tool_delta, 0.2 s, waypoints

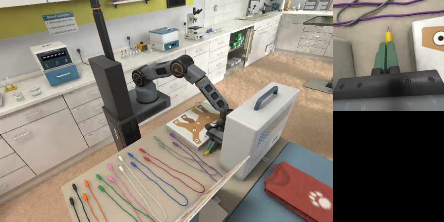R 167 675 590, -52 72 -46, -66 1 75, 1. Base. Camera 699, -5 58 81, 100 8 0

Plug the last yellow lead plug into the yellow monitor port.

R500484500503500496499 B500500500
